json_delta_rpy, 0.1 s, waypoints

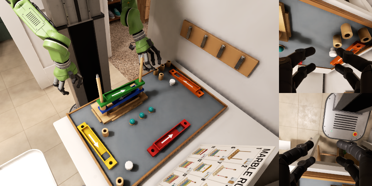R 133 -189 817, -9 -2 -100, -16 99 0, 44, tips 18 -30 147, 18 30 147, -18 30 147, -18 -30 147. L 287 198 869, 56 18 -81, -32 95 -1, 39, tips 18 28 147, 18 -28 147, -18 -28 146, -18 28 146. Base. Camera 751 -304 1446, -48 44 -76, 62 78 6

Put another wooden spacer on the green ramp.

{"right": {"position": {"x": -0.1, "y": -0.1, "z": -0.7}, "rotation": {"roll": -0.4, "pitch": 0.1, "yaw": 0.0}, "thumb": {"thumb_x": 0.0, "thumb_y": -0.4, "thumb_z": 0.3}, "index": {"index_x": 0.0, "index_y": 0.4, "index_z": 0.1}, "middle": {"middle_x": 0.0, "middle_y": 0.4, "middle_z": 0.1}, "ring": {"ring_x": 0.0, "ring_y": -0.4, "ring_z": 0.1}}, "left": {"position": {"x": 14.0, "y": 33.6, "z": -15.0}, "rotation": {"roll": 1.2, "pitch": -2.1, "yaw": 6.8}, "grip": 0.32, "thumb": {"thumb_x": 0.0, "thumb_y": 0.2, "thumb_z": 0.0}, "index": {"index_x": 0.0, "index_y": -0.5, "index_z": -0.2}, "middle": {"middle_x": 0.0, "middle_y": -0.3, "middle_z": 0.1}, "ring": {"ring_x": 0.0, "ring_y": 0.6, "ring_z": 0.1}}, "base": {"forward": -0.2, "left": 0.1, "turn_left": 0.0}}
